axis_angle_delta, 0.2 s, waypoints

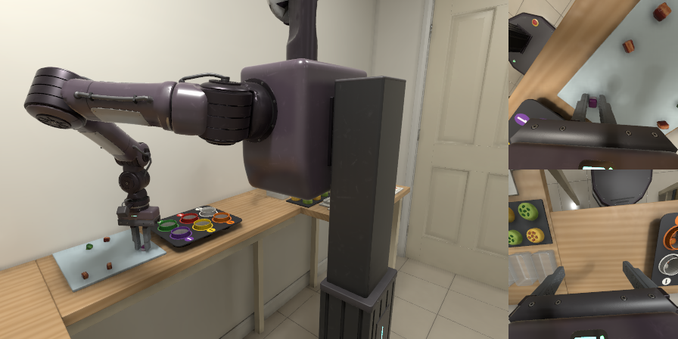R 445 -299 142, 0 0 -100, 3 100 0, 110. L 465 233 29, 0 0 -100, 81 58 0, 20. Base. Camera -316 565 442, 66 -71 -23, -74 -68 -2

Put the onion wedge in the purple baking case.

right position: 0.0 0.0 0.0; rotation: 1.00 -0.02 -0.02 0.1
left position: 0.0 0.0 0.0; gripper: 1.7
base: 0.0 0.0 0.0
